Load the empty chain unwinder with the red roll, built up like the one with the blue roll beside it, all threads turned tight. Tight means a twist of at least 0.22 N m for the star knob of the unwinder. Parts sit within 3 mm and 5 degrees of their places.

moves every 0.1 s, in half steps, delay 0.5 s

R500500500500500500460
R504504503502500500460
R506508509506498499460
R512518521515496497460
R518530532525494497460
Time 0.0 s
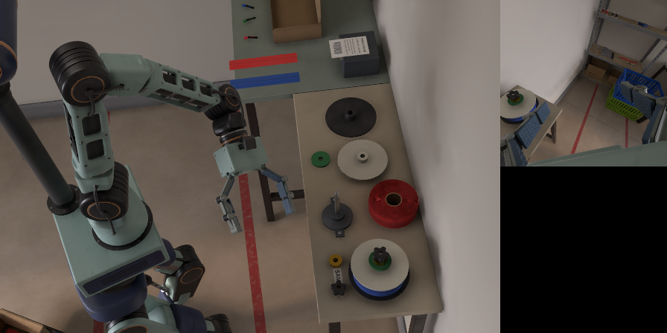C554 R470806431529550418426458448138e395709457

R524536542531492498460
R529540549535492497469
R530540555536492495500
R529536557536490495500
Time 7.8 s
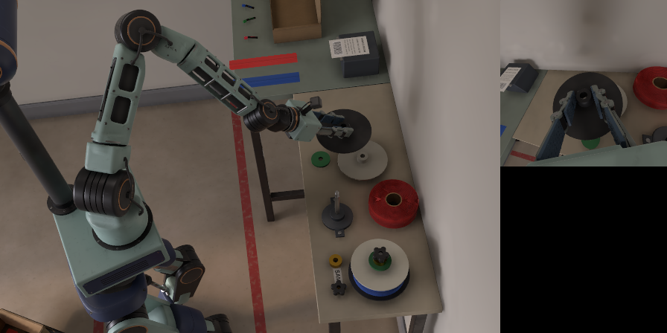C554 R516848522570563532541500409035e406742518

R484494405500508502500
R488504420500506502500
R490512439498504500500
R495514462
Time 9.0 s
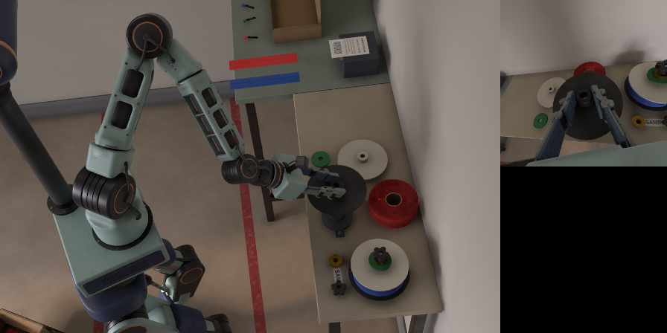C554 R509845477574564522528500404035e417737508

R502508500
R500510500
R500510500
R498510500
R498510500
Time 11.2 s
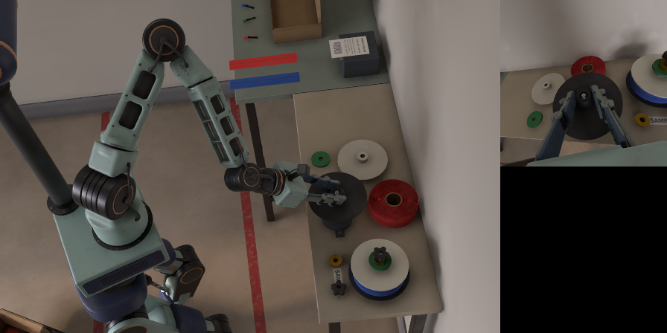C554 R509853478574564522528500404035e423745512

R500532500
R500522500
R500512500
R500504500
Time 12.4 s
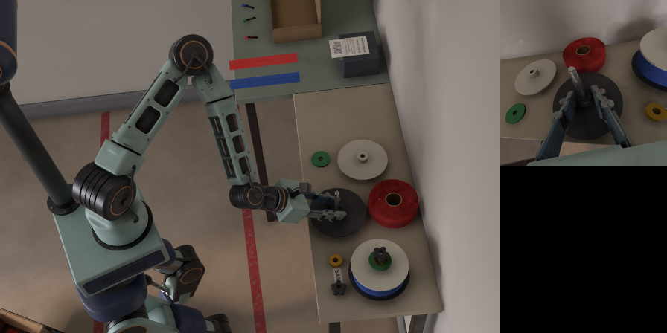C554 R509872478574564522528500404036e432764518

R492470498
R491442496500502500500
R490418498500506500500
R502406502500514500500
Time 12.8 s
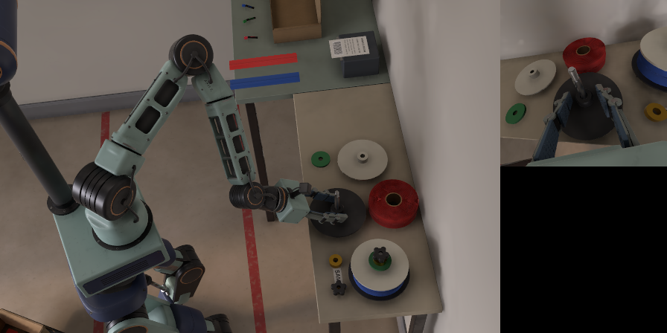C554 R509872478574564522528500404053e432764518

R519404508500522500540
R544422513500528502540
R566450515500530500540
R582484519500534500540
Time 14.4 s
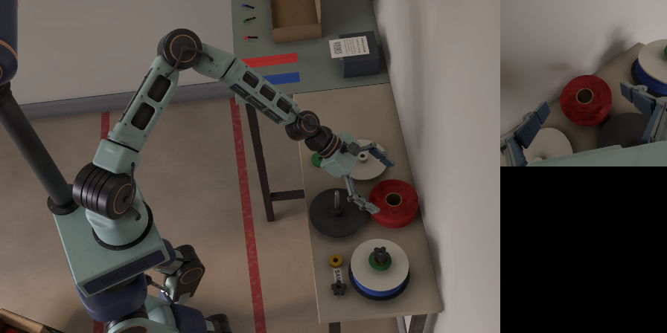C554 R543865485570565471462499407138e426764522

hold
R504508501
R509516498
R513526495
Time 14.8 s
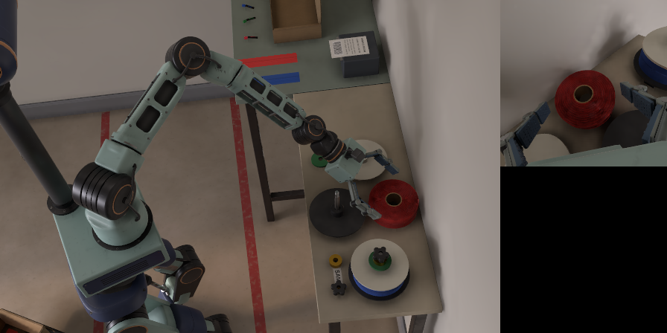C554 R545871485569565468459500409138e429772524

R516532493
R516532493502500500500
R513524495
R509514496
R504508499
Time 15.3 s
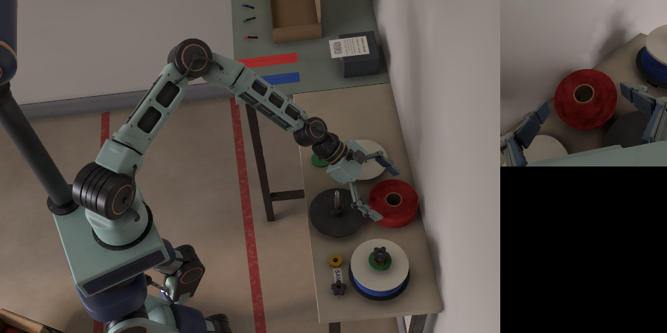C554 R546875484569565468459500409138e431775524

hold
R500502500
R500500500500500500460
R500500500500500500460
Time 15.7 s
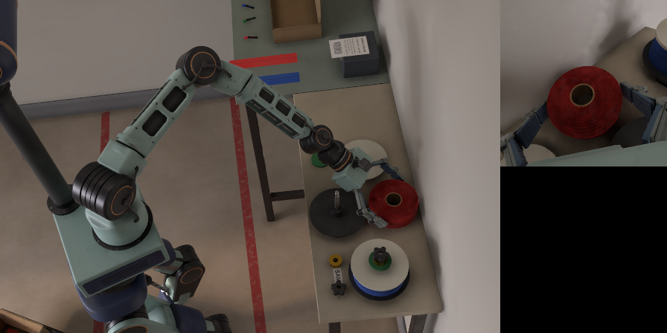C554 R549880483569565469459500409138e434780522

R500500500500500500460
R500500502500500500460
R500500502500500500490
R500500500500500500490
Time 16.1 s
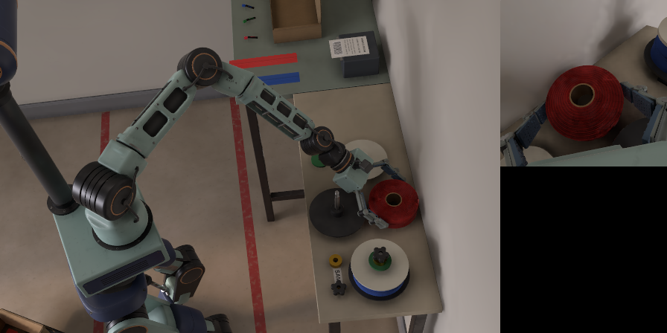C554 R549881483569565469459500409138e434780522

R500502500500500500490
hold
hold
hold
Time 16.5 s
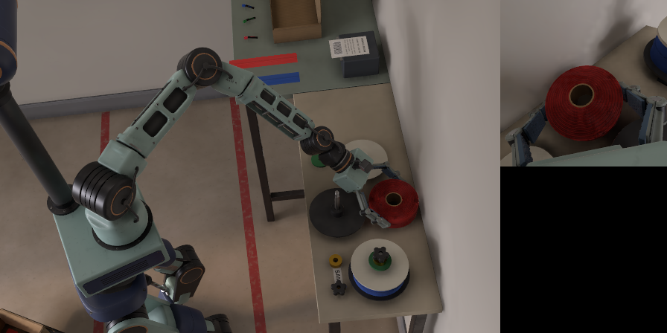C554 R549880483569565469459500409127e434780522

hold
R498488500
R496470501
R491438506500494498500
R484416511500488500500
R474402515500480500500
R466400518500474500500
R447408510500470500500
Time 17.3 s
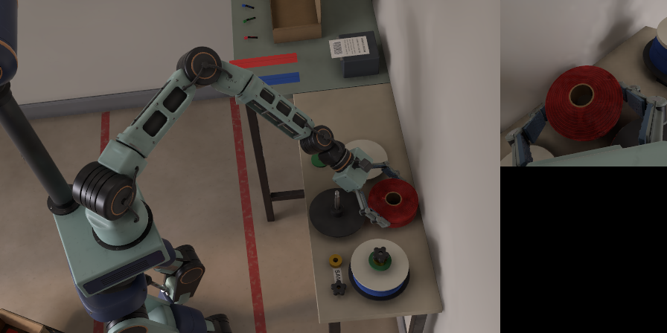C554 R549878483569565469459500409126e434778522

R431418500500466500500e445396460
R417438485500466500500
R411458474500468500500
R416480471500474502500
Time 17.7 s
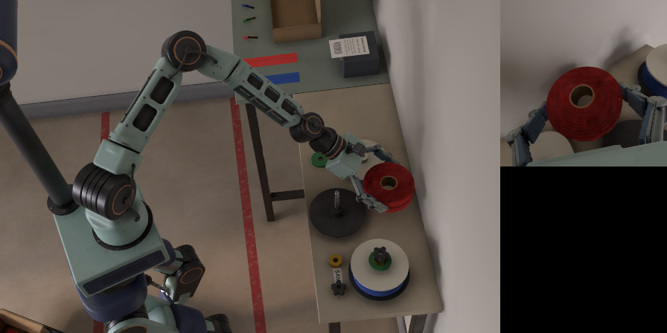C554 R543858486573565479473501404127e426758519

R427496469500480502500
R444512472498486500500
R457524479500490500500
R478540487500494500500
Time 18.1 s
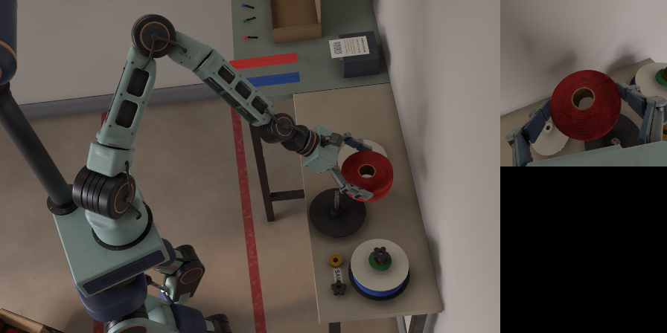C554 R526844484576565499498501400126e414739511

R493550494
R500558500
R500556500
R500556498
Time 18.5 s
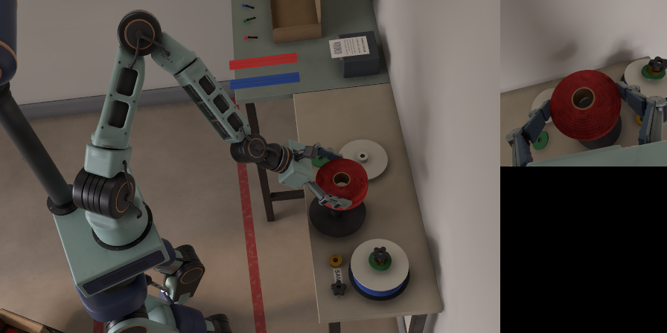C554 R514845479576565507509500400126e411735509

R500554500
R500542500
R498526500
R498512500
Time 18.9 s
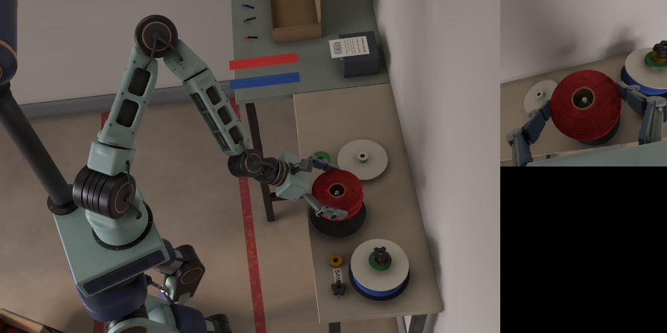C554 R512857478576565509511501401126e419748517

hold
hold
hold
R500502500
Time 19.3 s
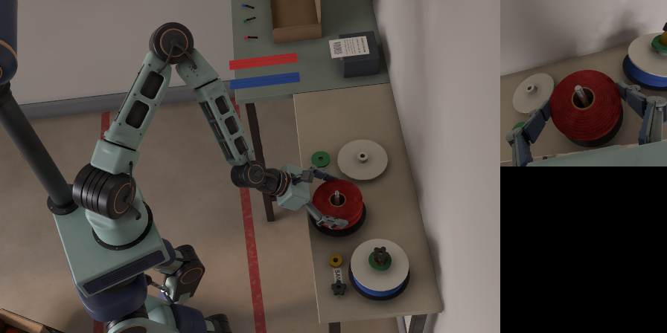C554 R512866478576565509511500401126e423756520

R500506500
R500510500
R500510500
R500508500
R500508500
R498508500
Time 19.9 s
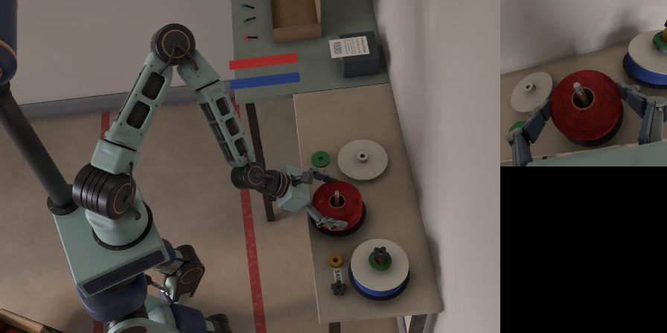C554 R512867478576565509511501401126e423758521

hold
R500500500
hold
hold
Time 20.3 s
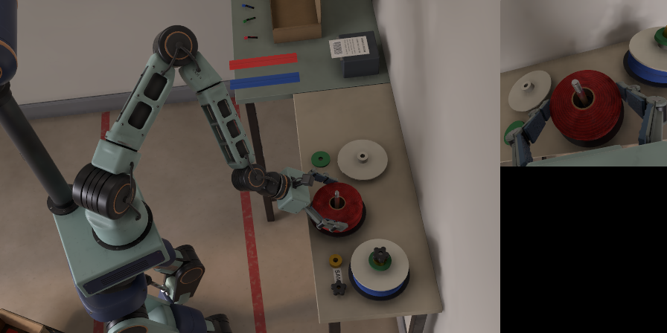C554 R512869478576565509511501401126e424761522

hold
hold
hold
R498500500500500500512
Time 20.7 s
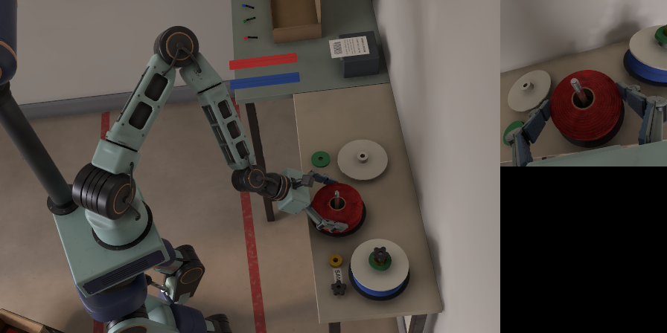C554 R512870478576565509511501401127e424761522

hold
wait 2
R500494500
R500480502
R509462508
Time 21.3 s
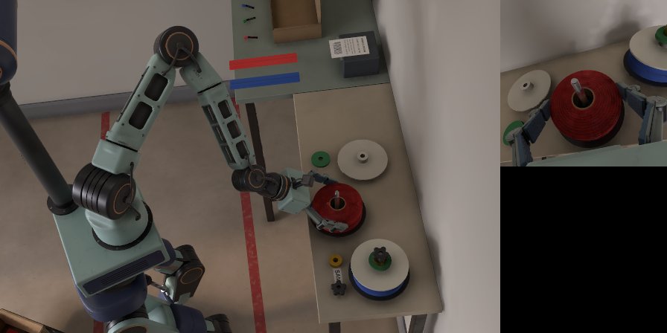C554 R512870478576565509511501401129e424761522

R527442520500498500500
R545438540500494500500
R556448564500488502500
R554470584498482502460
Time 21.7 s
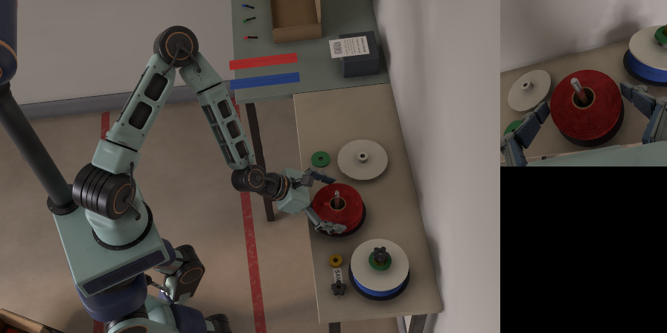C554 R512869478576565509511501401138e423759521

R540496596500476500460
R522520602500474498460
R508540600500476500460
R500550590500478500460
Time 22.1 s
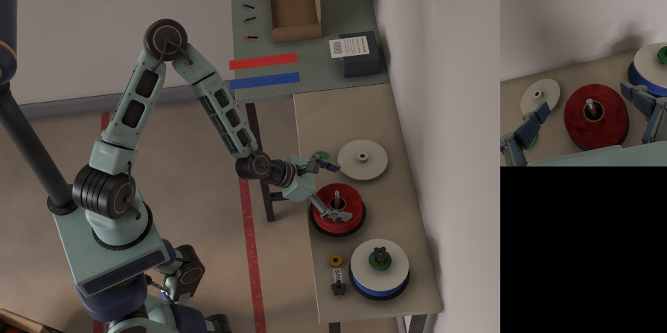C554 R519857485575565511514501401138e420747516

R501552567500484500460
R501546543502490500473
R503532523502494498500
R504520509
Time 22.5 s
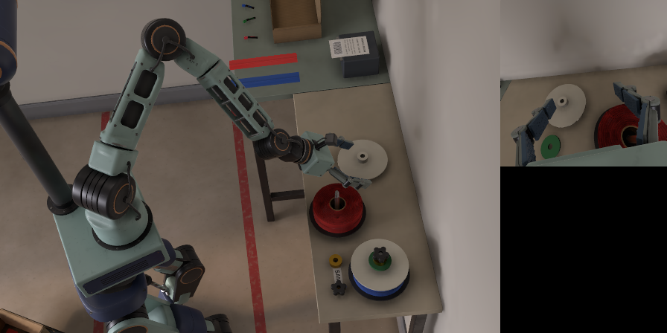C554 R526858505572565523531500405105e421751518

R504508503500498500500
hold
hold
hold
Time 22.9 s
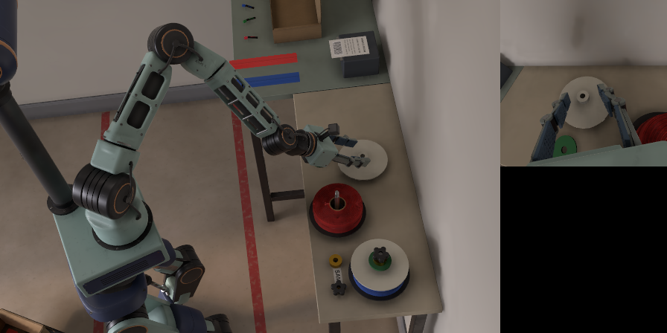C554 R527868519569565531541500409056e423760522

R502506500
R507514504
R509518504
R509518504
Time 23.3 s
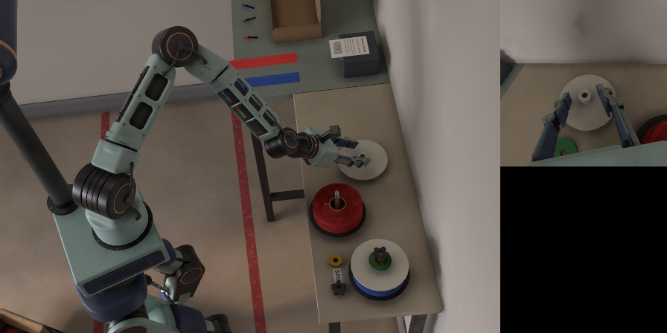C554 R527870519569565532542500409056e424761522

R505514503
R504508503
hold
R502500500
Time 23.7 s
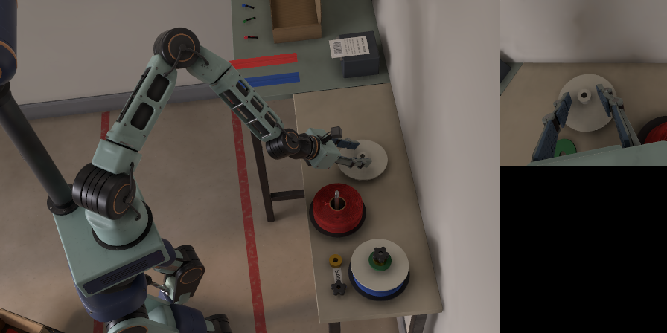C554 R529872520569565532542500409056e425764523

R500500500500500500460
R500500500500500500460
R500500500500500500460
R500500500500500500460
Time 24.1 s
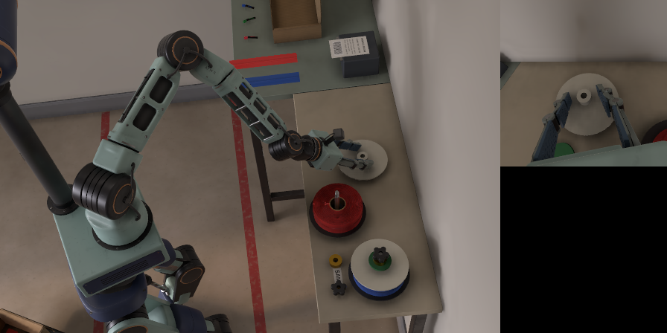C554 R530874520569565532542500409056e426766523

R500500500500500500468
hold
hold
hold
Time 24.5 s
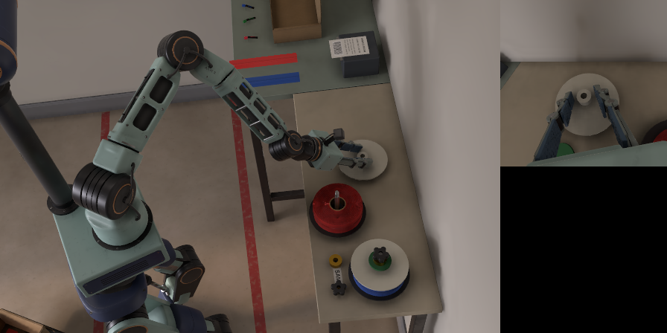C554 R530874520569565532542500409039e426766523

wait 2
R498488500
R495472497
R488448487500502500500
R483430474500504500500
R478418459500504500500
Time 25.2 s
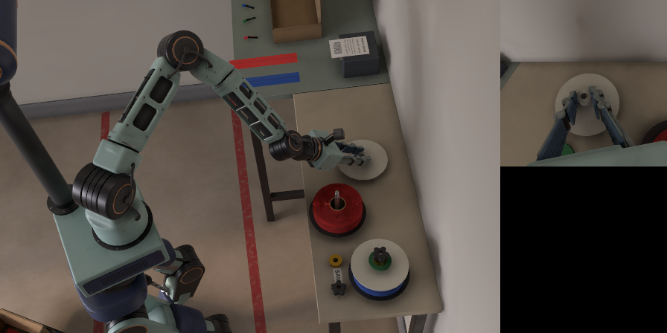C554 R530874520569565532542500409027e426766523

R474418446500506500500
R472424435500508500500
R470432429500508500500
R467442422500508500500
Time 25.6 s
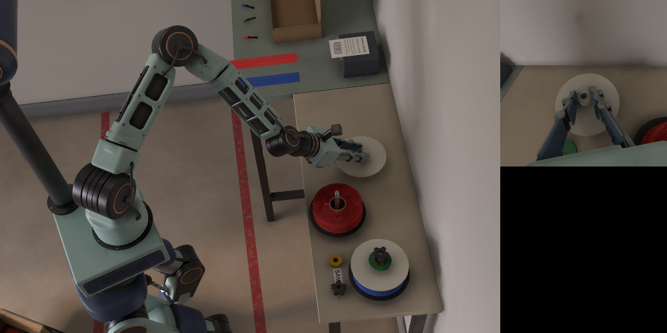C554 R528866518569565531541500409027e424760522

R464450417500508500500
R464460415500508500500
R464470417500508502500
R468488428500506502500
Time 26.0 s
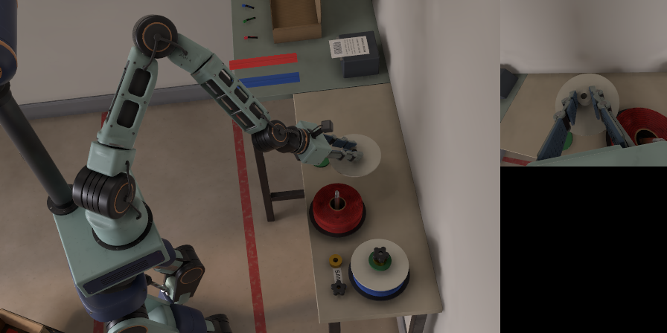C554 R521848504571565527536500407027e415740511

R475502444500504500500
R486512467
R493516482
hold
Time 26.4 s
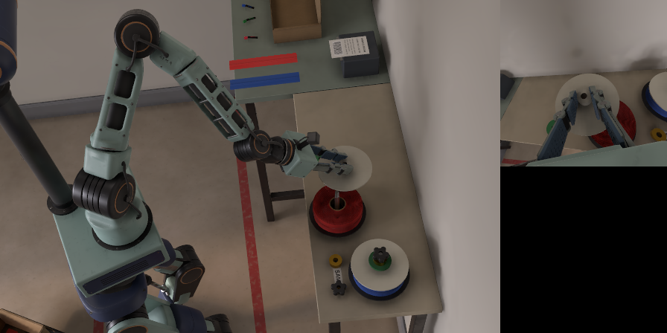C554 R513838486572565523530500405027e411729501

R500504498
hold
hold
R500502502
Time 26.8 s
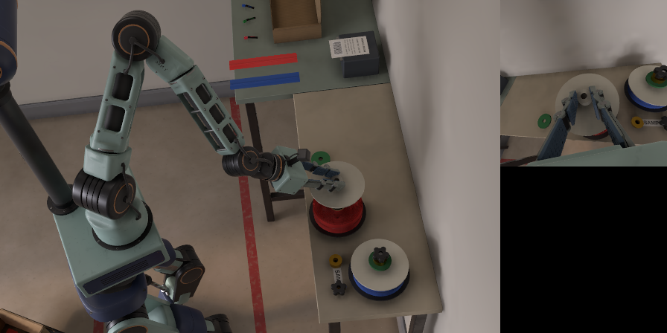C554 R509840478573565522528501404027e413728499

R500506502
R500510500
R500510500
R500510500
R500510498
R500510498
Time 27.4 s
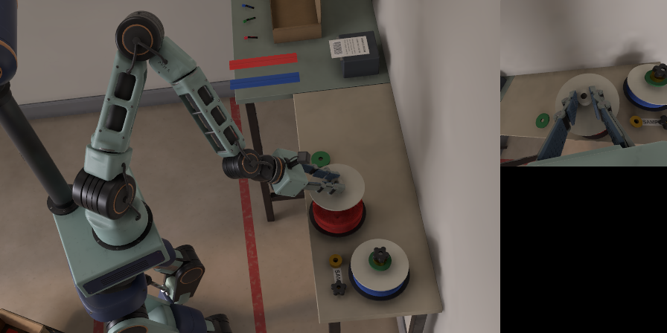C554 R509841477573565522528500404027e414730500

R500510500
R500510500
R500510500
R500508500
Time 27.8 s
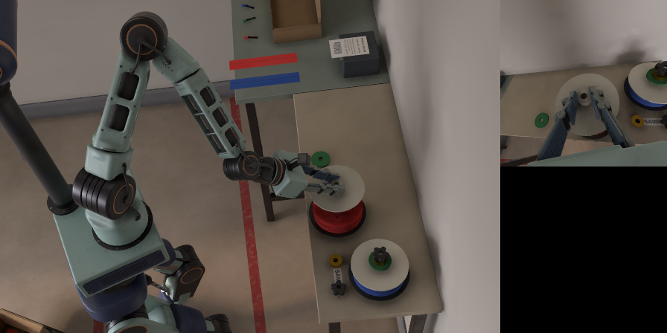C554 R509843478573565522528500404027e416732502

R500508500
R500510500
R500510500
R500508500
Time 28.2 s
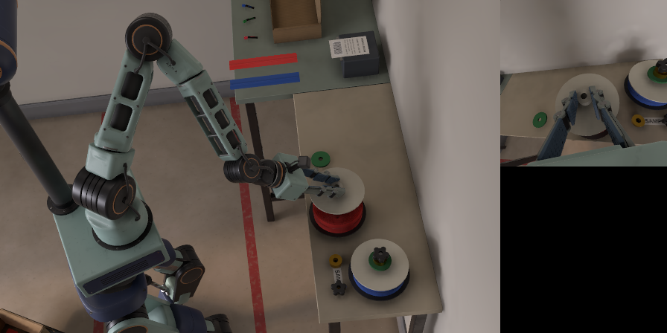C554 R509845477573565522528500404027e418734503

hold
hold
hold
R500510500
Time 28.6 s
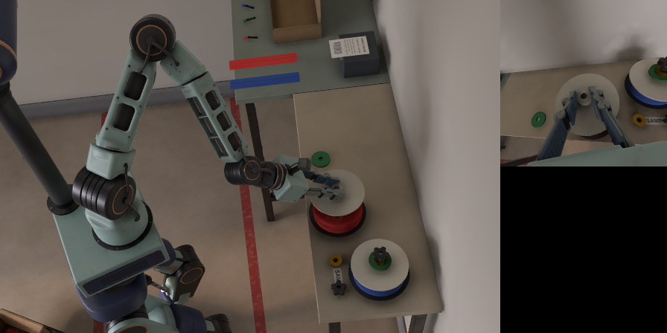C554 R509848477573565522528500404027e420736505

R500522500
R500534500
R500540500
R500538500
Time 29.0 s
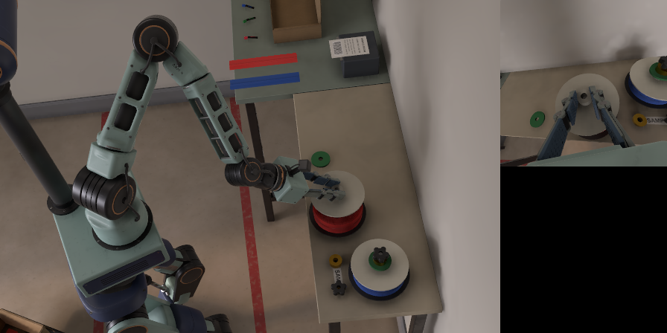C554 R509849477573565522528500404027e420737505

R500530500
R498518500
R500510500
hold
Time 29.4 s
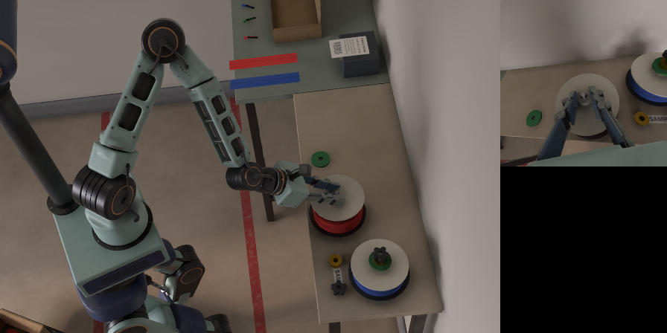C554 R509855478573565522528500404027e425743509

R500502500
hold
hold
R500500500500500500521
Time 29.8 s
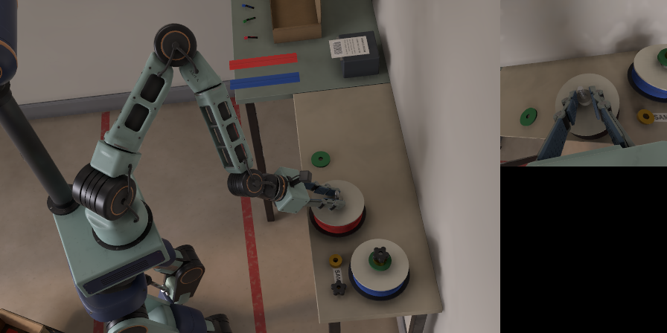C554 R509860477573565522528500404027e428748511

hold
hold
hold
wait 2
R496494499
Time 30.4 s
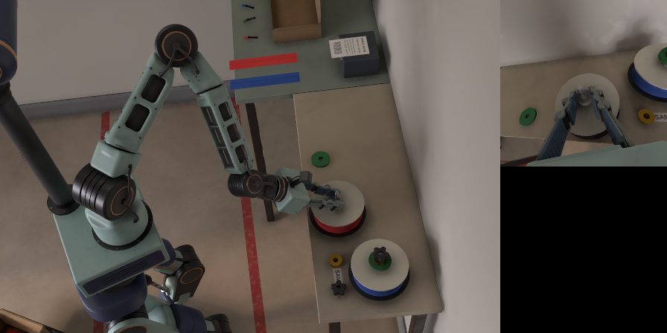C554 R509861477573565522528500404031e428748511

R494480499
R488458500
R481432502
R476428509
R476438526500498500500
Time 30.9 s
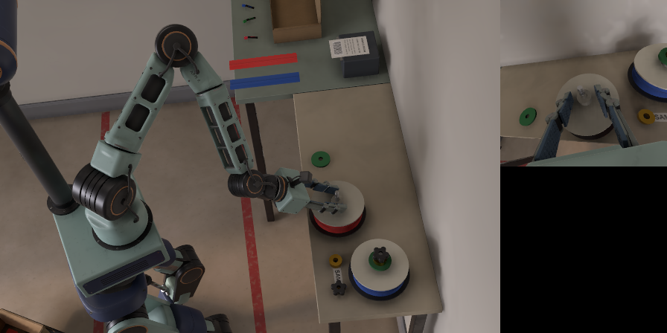C554 R509860477573565522528500404048e427748511

R478466549500496500532
R479496573498494502500
R478524587498492502500
R481542594500490500500
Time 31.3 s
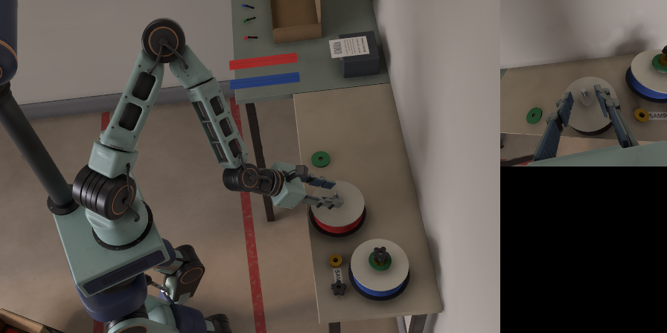C554 R506849478573565522528500404048e417735505

R484556591500490500500
R486564589500490502500
R489570585500490502500
R492572578500490502500
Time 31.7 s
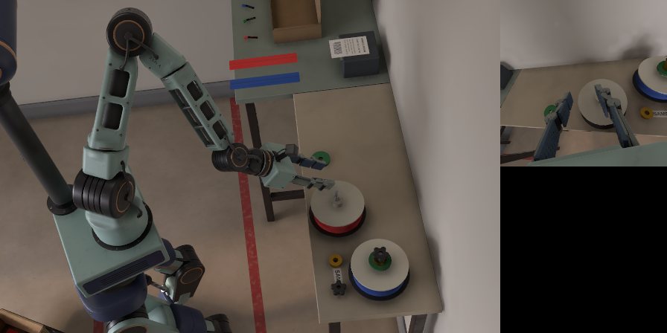C554 R502844487572566523531500405055e407730505

R497572565500492500500
R503564547500494500500
R506550532
R509532518
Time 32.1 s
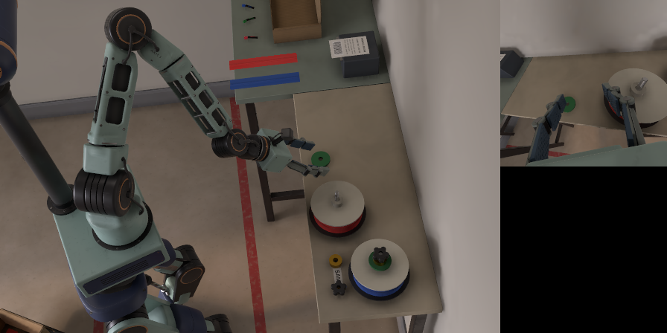C554 R498857510569567528538500408080e403744521

R507518507500498500500
hold
hold
hold
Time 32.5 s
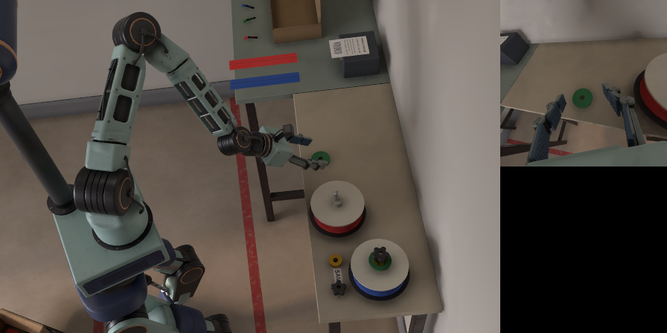C554 R498870522567567531543499410080e403755528

hold
R504506501
R505512503
R507518504
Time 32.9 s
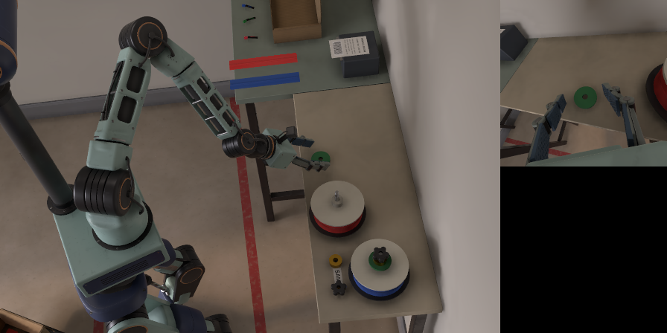C554 R499875524567567532544499410080e404760530

R507518504
R507514504
R505508503
hold
